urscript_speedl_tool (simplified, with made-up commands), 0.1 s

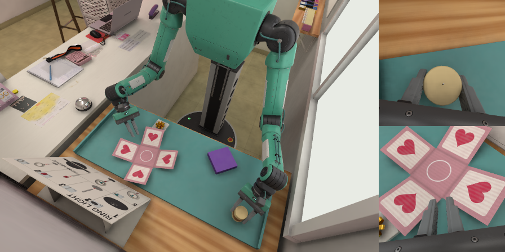R -211 825 527, 38 72 -58, -83 0 -55, 14. L 248 835 171, -46 77 -45, -70 0 72, 49. Base. Camera 900, 5 82 58, 100 -6 0

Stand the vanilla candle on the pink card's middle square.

right: speedl(in_tool([0.000, 0.000, 0.000, 0.00, 0.00, 0.00]), a=5)
right: rq_move(223)
left: speedl(in_tool([0.110, 0.131, -0.088, -0.15, 0.01, 0.18]), a=5)
left: rq_move(153)
set_base([0.000, 0.000, 0.00])
